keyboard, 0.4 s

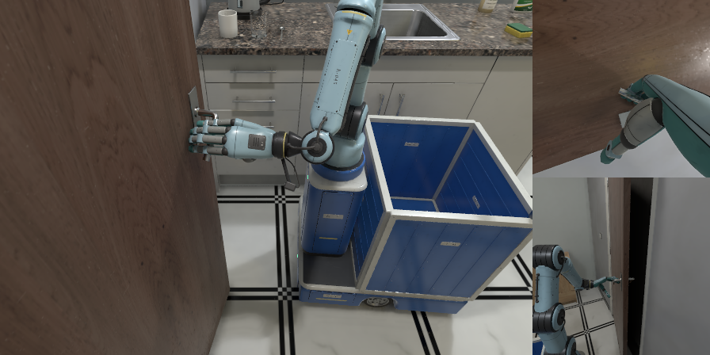R -124 534 658, -67 51 54, -74 -54 -40, 114, tips 18 -13 147, 24 121 149, 5 123 149, -15 125 145, -33 123 122. Camera 1464, 0 69 72, 100 -1 0

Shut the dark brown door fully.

> a78 w16 q7 x12 index 0 -1 0 middle 0 1 0
